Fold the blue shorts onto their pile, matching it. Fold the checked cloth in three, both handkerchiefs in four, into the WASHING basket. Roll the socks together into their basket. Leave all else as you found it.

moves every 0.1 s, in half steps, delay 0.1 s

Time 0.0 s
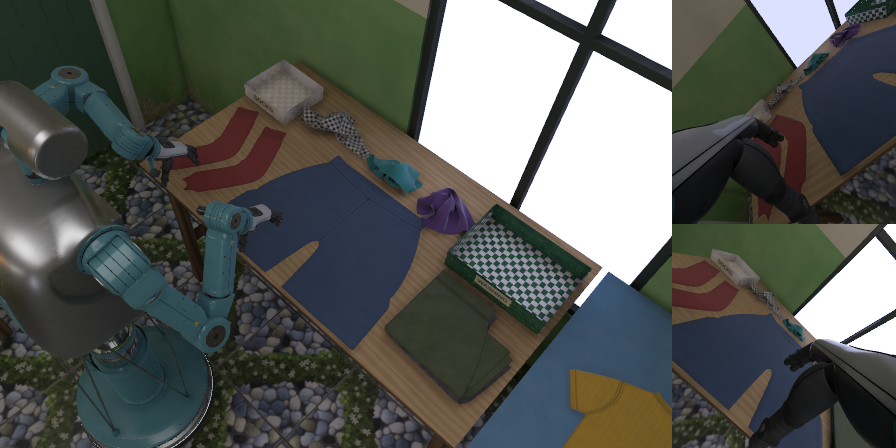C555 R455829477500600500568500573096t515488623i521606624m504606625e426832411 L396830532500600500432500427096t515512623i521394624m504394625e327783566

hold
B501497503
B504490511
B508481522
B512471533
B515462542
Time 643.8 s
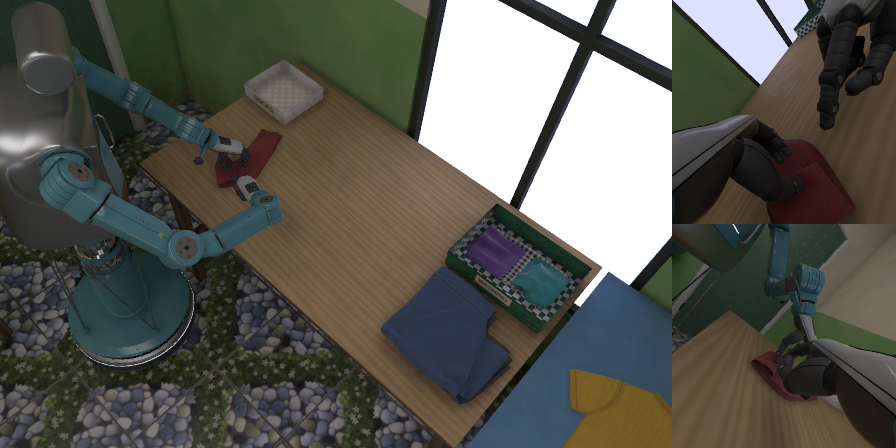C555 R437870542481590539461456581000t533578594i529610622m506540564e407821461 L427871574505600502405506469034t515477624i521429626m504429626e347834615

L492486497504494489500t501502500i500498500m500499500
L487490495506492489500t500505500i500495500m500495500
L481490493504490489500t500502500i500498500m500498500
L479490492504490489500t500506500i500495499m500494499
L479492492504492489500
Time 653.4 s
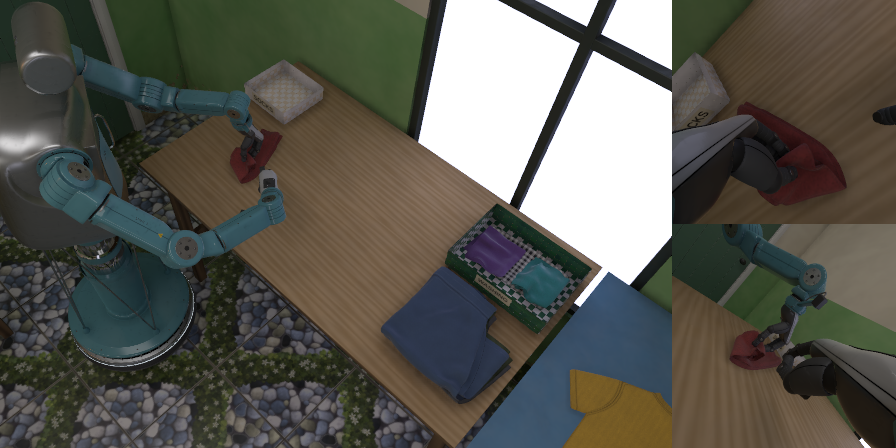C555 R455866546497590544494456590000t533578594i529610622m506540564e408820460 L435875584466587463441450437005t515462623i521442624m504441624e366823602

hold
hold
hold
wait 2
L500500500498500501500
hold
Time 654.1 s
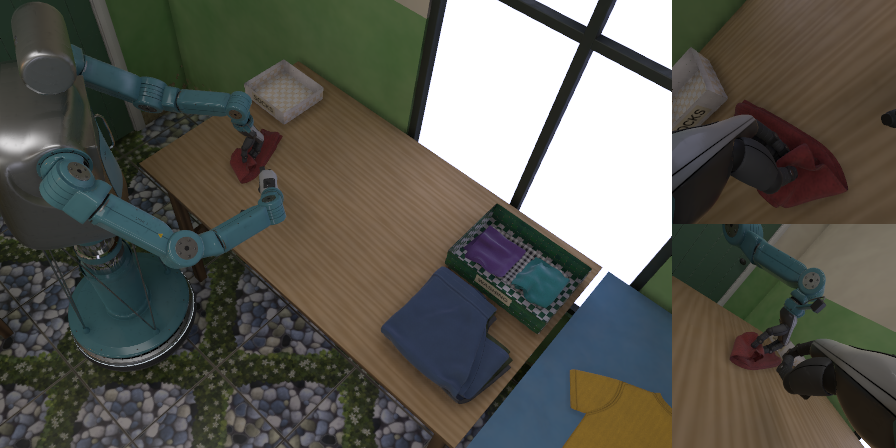C555 R455866546497590544494456590000t533578594i529610622m506540564e408820460 L436875584466586462442449436005t515462623i521442624m504441624e366823602

L500500500
L500500500502500499500
L500500500506500495500
L501500502511500491500t502485494m500505498
L501500502512500488500t502486495i500509497m500505499e487510510
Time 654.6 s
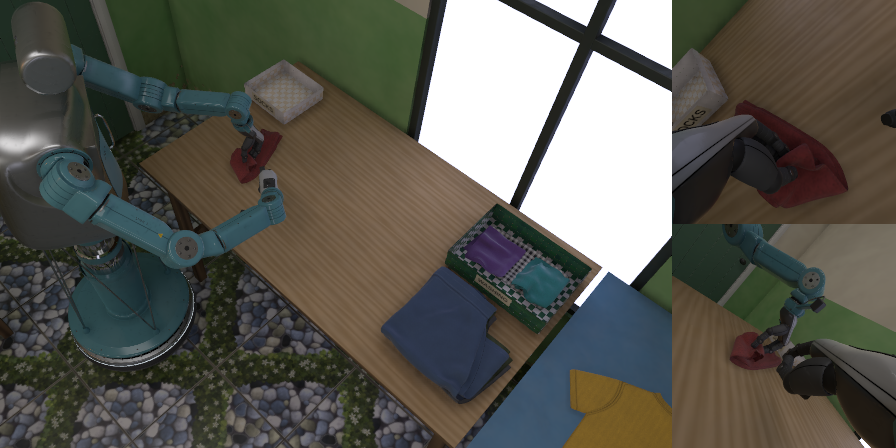C555 R455866546497590544494456590000t533578594i529610622m506540564e408820460 L436875584467587464441451436005t515462623i521442624m504441624e365823602

L501500502514500487500t502487495i500508497
L500500500514500487500t501491497i500506498m500503499
L503500501514500487500t500499500i499500500m500500499
L503498503514500487500t500506501i500496501m500496500
L501500502513500490500t500506501i500496501m500497500
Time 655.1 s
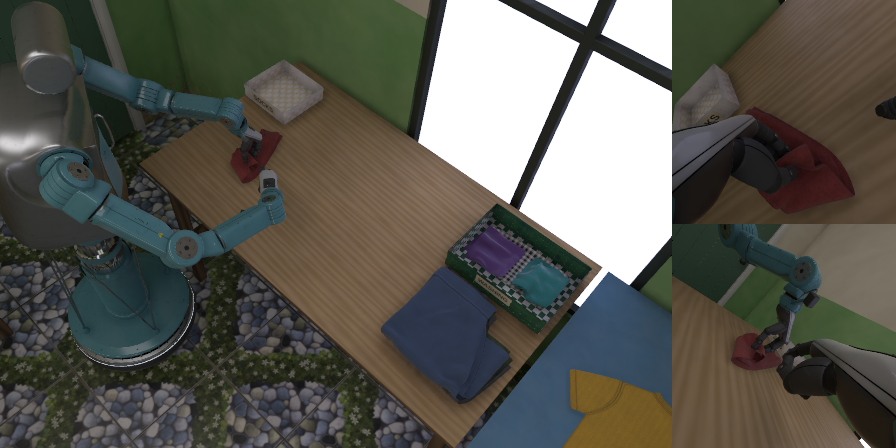C555 R455866546497590544494456590000t533578594i529610622m506540564e408820460 L437876585479595476436468430007t515463623i521441625m504440625e361827604

L501500502513500490500t500509501i500493501m500495501
L503498503510500489500i500497500m500498500
L504500505510498489500t500507500i500496500m500496500
L504500505511498491500t500502500i500499500m500499500
L504500505511498491500t500503500i500496500m500496500
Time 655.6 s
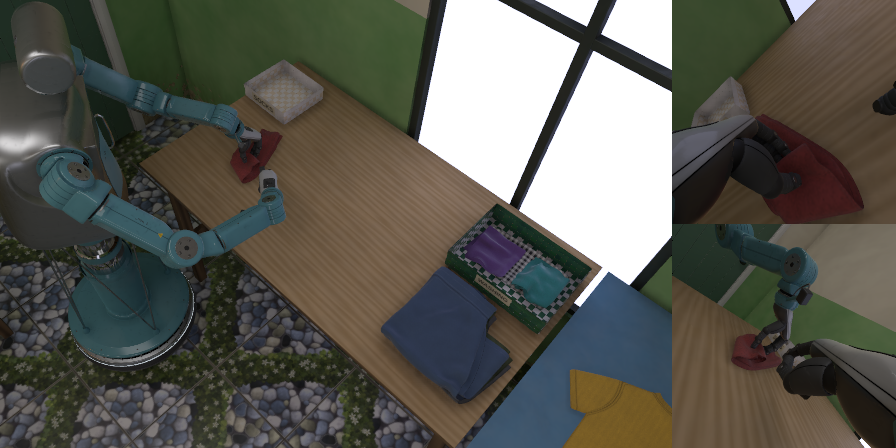C555 R455866546497590544494456590000t533578594i529610622m506540564e408820460 L438876587489598487434482427024t515473624i521435625m504435625e359829604

L504498505509500491500t500501500i500498500m500498500
L502500504509498491500t500503500i500496500m500496500
L502498504511498491500t500501500i500498500m500498500
L501490502511498491500t500504500i500496500m500496500
L501482502509496491500t500501500i500498500m500498500
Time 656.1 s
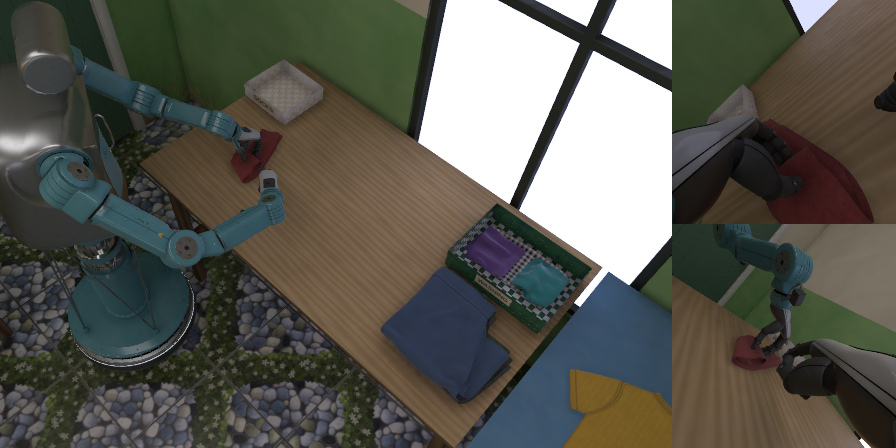C555 R455866546497590544494456590000t533578594i529610622m506540564e408820460 L439875588497600496434495425030t515476624i521431626m504431625e358830605

L501478502510496493500t500504500i500496500m500496500
L501474502510496493500t500502500i500499500m500499500
L499476498510496493500t500505500i500496500m500496500
L498482496509496491500t500502500i500499500m500499500
L495486494509494491500t500506500i500494500m500494500
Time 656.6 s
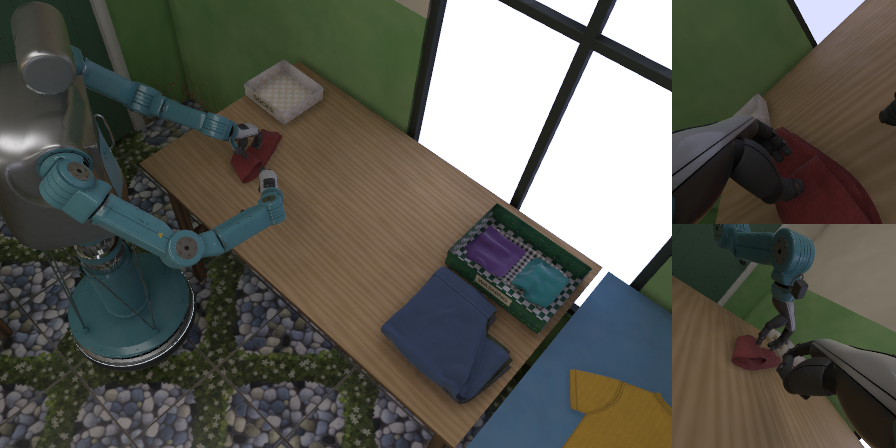C555 R455866546497590544494456590000t533578594i529610622m506540564e408820460 L439869589504600505437507423039t515480624i521426626m504426625e358830604

L491488489510494493500t501501500i500499500m500499500
L488490484510494493500t501506500i500494500m500494500
L487492482512494492500t500501500i500499500m500499500
L484494479512492492500t500507500i500493500m500493500e501504488
L481494478510494493500
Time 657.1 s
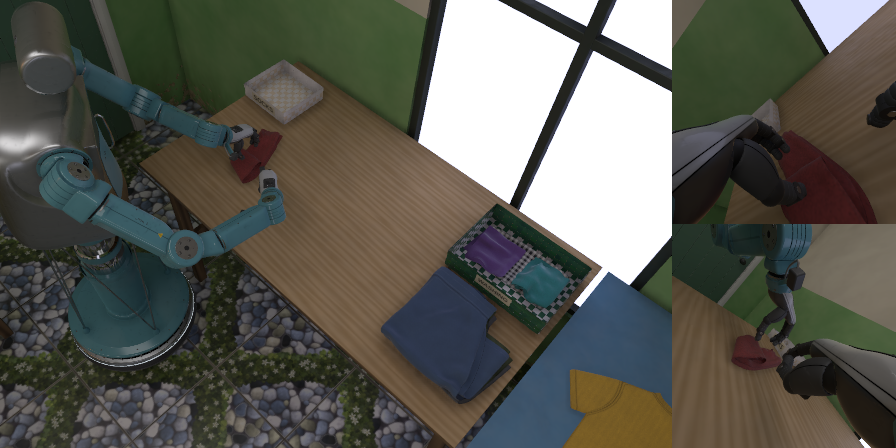C555 R455866546497590544494456590000t533578594i529610622m506540564e408820460 L436866585511598515443519420049t515485624i521421626m504421625e358831601

L489496485506496495500
L495500494
hold
hold
L497502497500502500500t500502500i500499500m500499500
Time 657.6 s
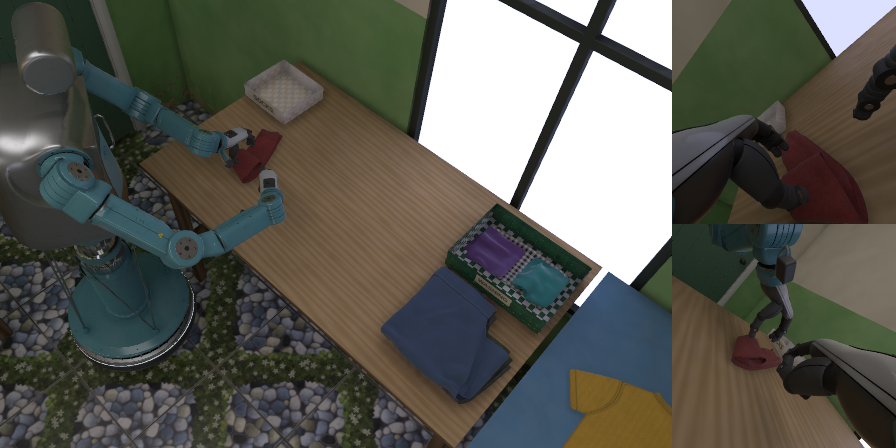C555 R455866546497590544494456590000t533578594i529610622m506540564e408820460 L434865583514597519445524420059t515490624i521416626m504416625e357832600

L491504495502506499500i500498500m500498500
L489508494504508498500t500503500i500497500m500497500
L485512491505510496500
L485514491506510495500t500504500i500496500m500496500
L488516492506512495500t500503500i500498500m500498500
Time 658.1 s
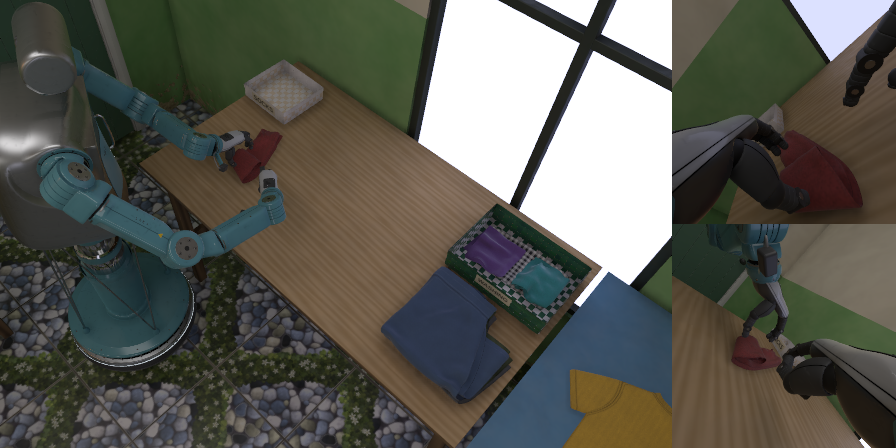C555 R455866546497590544494456590000t533578594i529610622m506540564e408820460 L431868581518596522440528425065t515493624i521413626m504413625e354834602

L492518493505512496500t500505500i500495500m500496500
L494520496505512496500t500503500i500498500
L497522499504510498500i500498500
L500522500502508499500t500499500i500501500m501500500
L502522499502506499500t500499500
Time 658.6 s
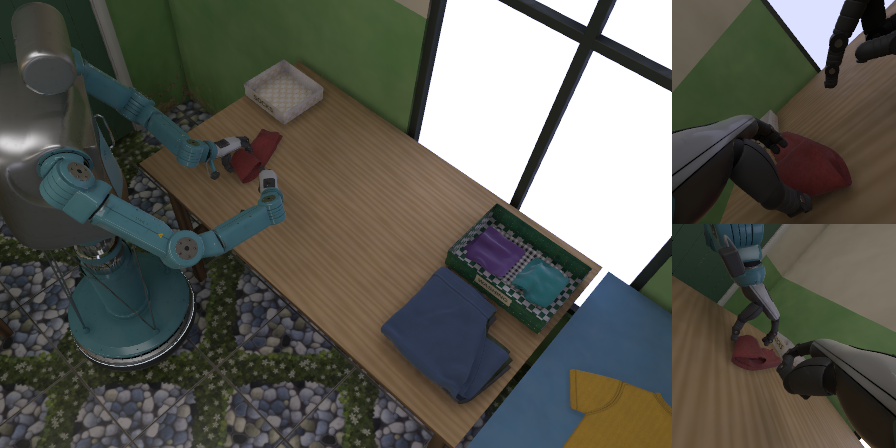C555 R455866546497590544494456590000t533578594i529610622m506540564e408820460 L430873580522595523434532432073t515497624i521410626m504409625e351836604

L502522499501506497500m500501500
L500520500
L500516500500504500500
hold
hold
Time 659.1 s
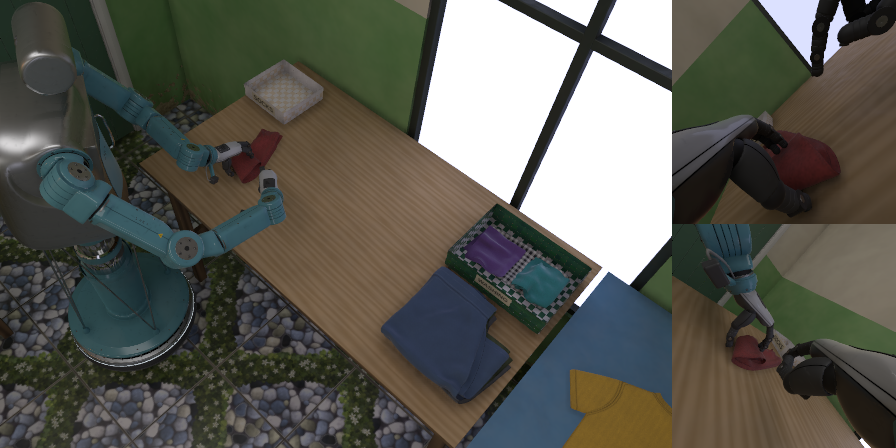C555 R455866546497590544494456590000t533578594i529610622m506540564e408820460 L431877580524594523432533435071t515496624i521410626m504410625e349837604

hold
L501504502t500499500i500499500
L503506503t501494500i500503500m500502500
L504506505t501487500i499507500m500504500
L505506506t501486500i499508500m500505500
L504506505t501481498i499512499m500508499
L503502503t501481497i500514498m500510498
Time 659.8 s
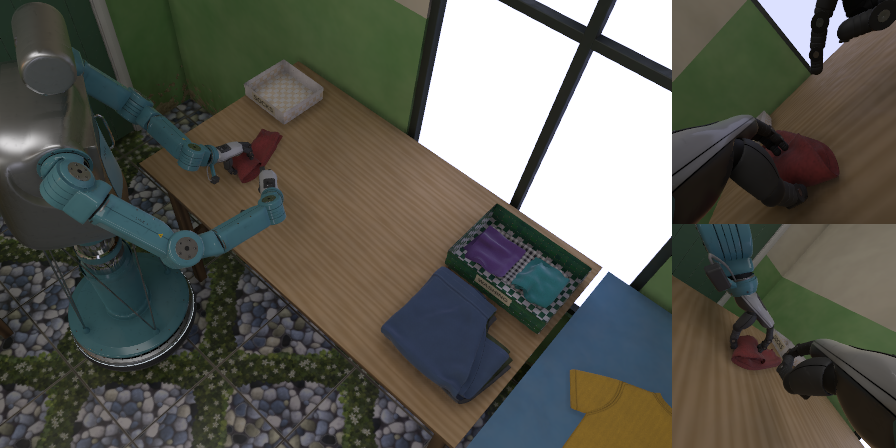C555 R455867546497590544494456590000t533578594i529610622m506540564e408820460 L432878581524594523432533435050t516482624i521419626m504415625e350836604

L503500501t501487498i500511499m500510499
L503500503t500495500m500507500
L503502503t499503501i500500501m500502501
L502502504t499509502i500496501m500499501
L502500504t499513502i501493501m500497501
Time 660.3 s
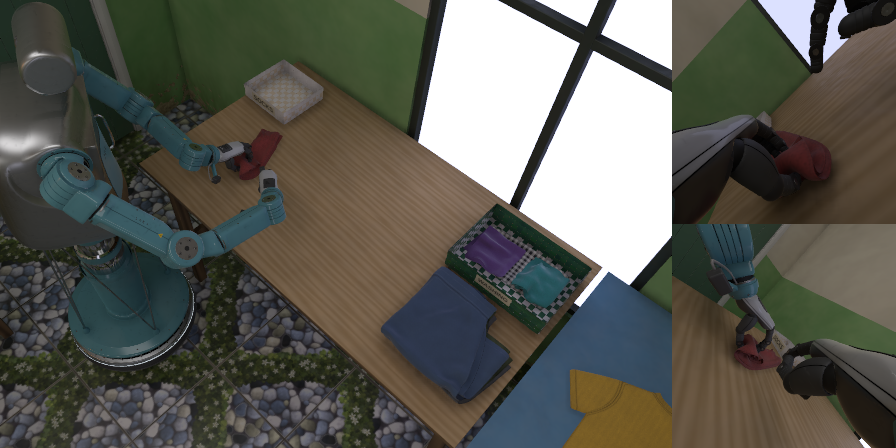C555 R455866546497590544494456590000t533578594i529610622m506540564e408820460 L432878581524594523432533435033t516474623i521427625m504424625e350836604

L503500505498500501500t499509501i501497500m500500501
L504500505497500503500t500505500i500499500m500500501
L503500503496500506500t500499500i500503500m500503500
L503498503494498507500t500499500i500502500
L504498505494498505500t500495500i500502500m500502499e507492506
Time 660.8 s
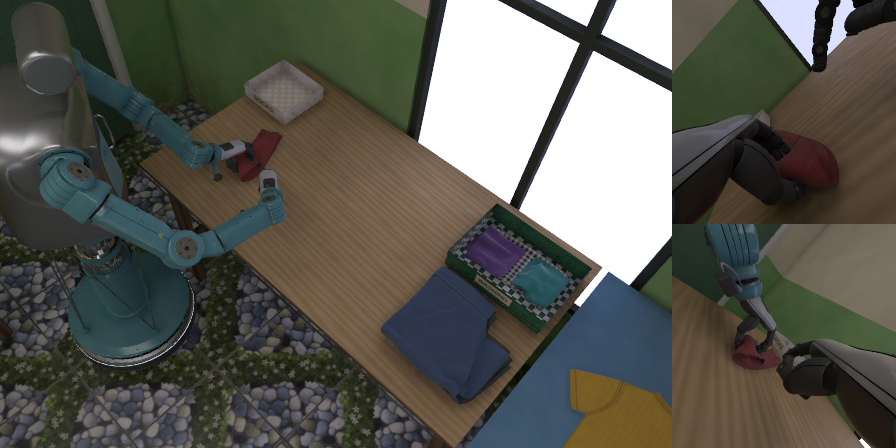C555 R455866546497590544494456590000t533578594i529610622m506540564e408820460 L433878582521596520431529434041t515481624i521425626m504425626e350836605

L504498505494500505500t501488498i500506499m500504499
L504496505494500505500t501481496i499511498m500506498
L503496503494498505500t501480495i499513497m500508498
L503496503496498506500t501484496i500511498m500507499
L503498503496500506500i500509498m500506499
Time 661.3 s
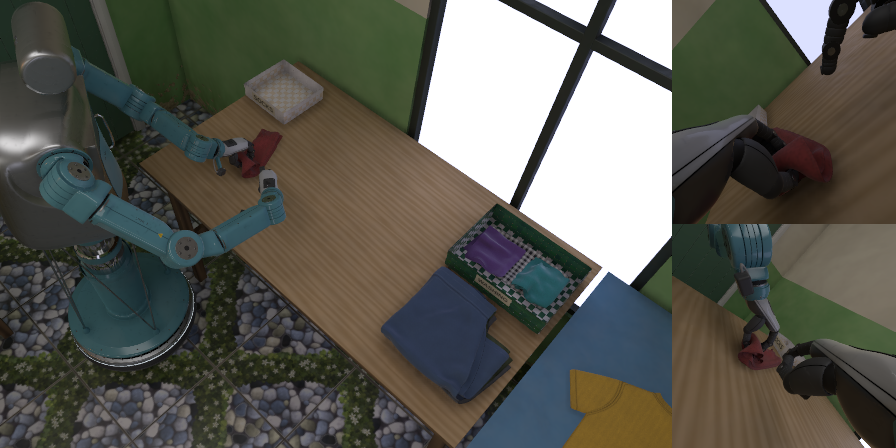C555 R455866546497590544494456590000t533578594i529610622m506540564e408820460 L434877583516598515430522432015t516463621i520435624m504433624e352834606

L504496505495500504500t501491498m500505500
L503496505t501490497i500510497m500505499
L502496504m500505499
L503496503502498499500t500489496i500511497m500505499
L503496503503498497500i499510498
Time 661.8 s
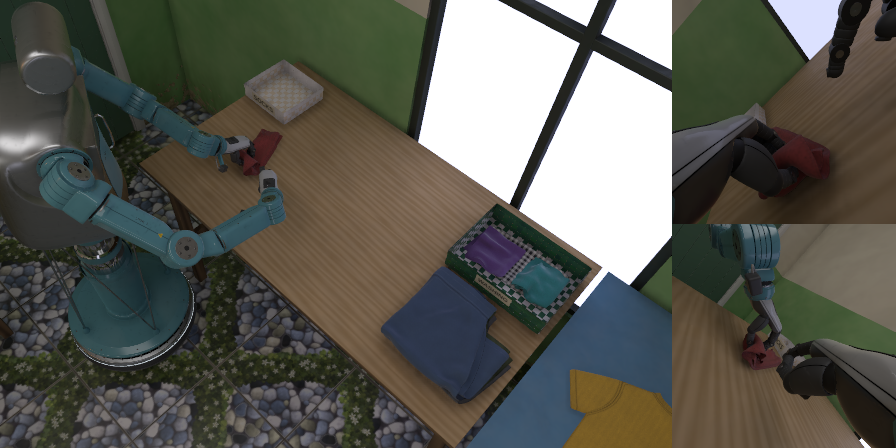C555 R455866546497590544494456590000t533578594i529610622m506540564e408820460 L435876584514598514430519431012t517463622i521436624m504436624e353834606

L503496503505498496500t500488496i499511497m500505499
L502496504505500496500
L502494504505500496500t500487496m501505499
L502494504i500512496m501505498
L501496502503498497500
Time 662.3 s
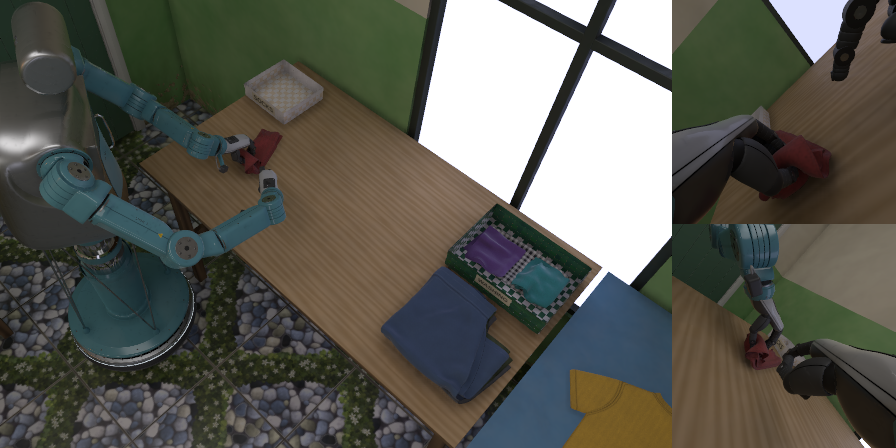C555 R455866546497590544494456590000t533578594i529610622m506540564e408820460 L435875585517597517432524431011t517463622i521437625m504437625e353834606

L501496502505498496500t500486495m500506498
L500496500
L500496500
hold
Li500513496
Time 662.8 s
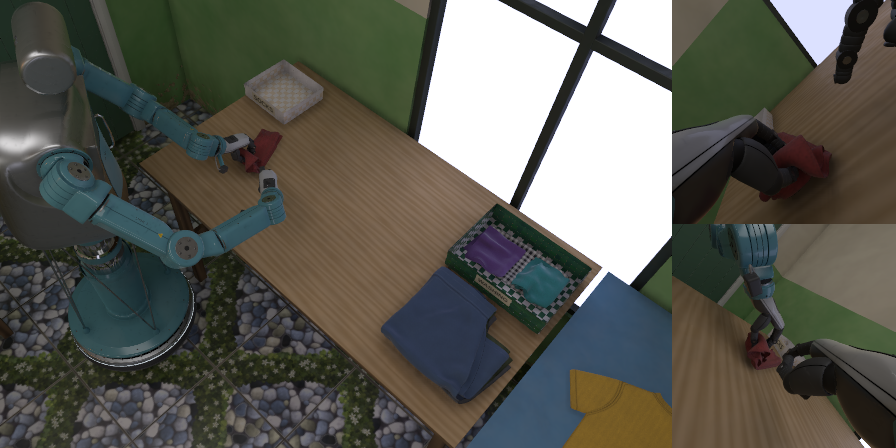C555 R455866546497590544494456590000t533578594i529610622m506540564e408820460 L435874585519596519433527431011t517463622i522437625m504438625e353834606

hold
L500498500
Li499513496
Lm500506498
Lt500485495
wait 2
Lm501507497
L500496500498500501500
L503490501497498503500
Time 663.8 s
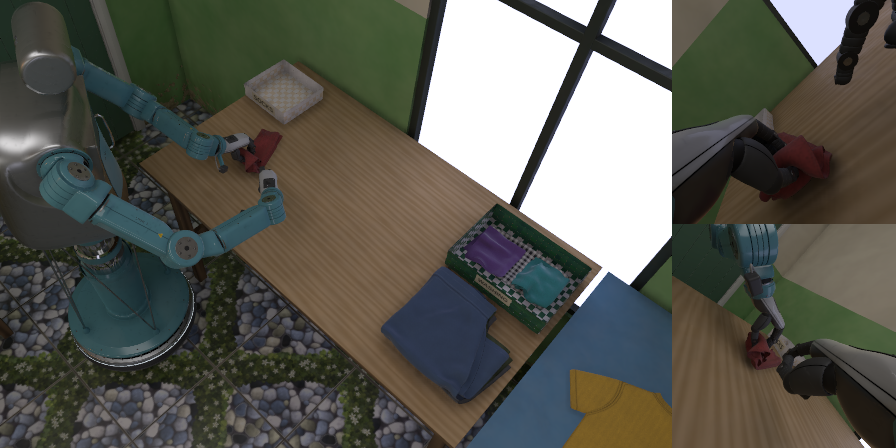C555 R455866546497590544494456590000t533578594i529610622m506540564e408820460 L435874585518597519433526431010t517463623i521437625m504438625e353833606

L503484503494496505500
L504480505491494509500
L505478506489492509500
L506478508487490510500
L508480512486488513500t500484494i499513496
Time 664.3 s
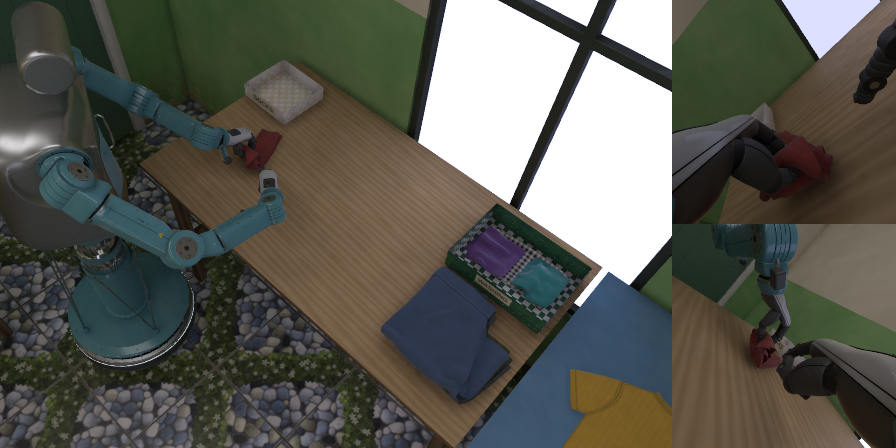C555 R455866546497590544494456590000t533578594i529610622m506540564e408820460 L436869587510599511436515425010t517463623i521437625m505439625e356831606

L510482517483486515500
L514484520479486516500i499513496
L515486522479486516500
L513490523478486515500
L513494523478486515500i500513496
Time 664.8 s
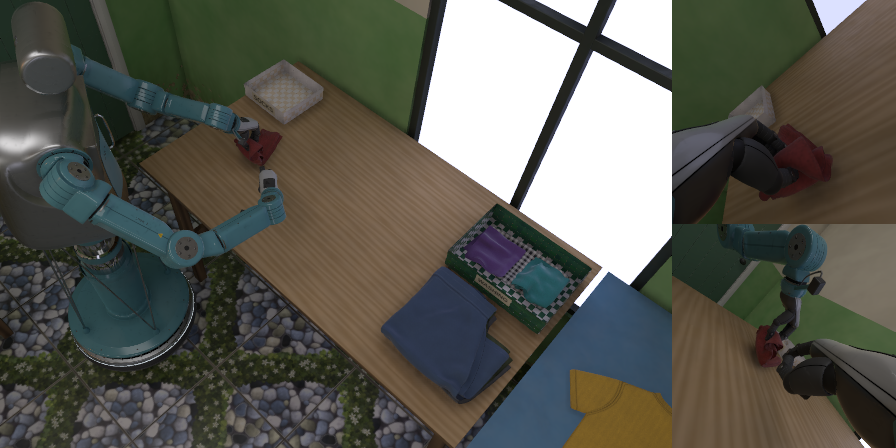C555 R455866546497590544494456590000t533578594i529610622m506540564e408820460 L439865591497600495444494417010t516464623i520438625m505439625e361827605

L513500523477486513500e520476506
L512502521479486512500
L512506521479486512500t501482494
L511510519478488510500
L510512517482490508500
